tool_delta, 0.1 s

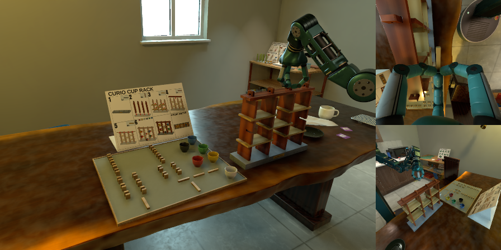R 404 251 972, 8 100 5, -7 5 -100, 3, tips 0 -12 138, 11 6 138, -4 2 134. Base. Camera 605, 1 39 92, 100 -2 0

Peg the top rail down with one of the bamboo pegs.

R524453482500500501497t500504497i494496496m501500499 B500500500
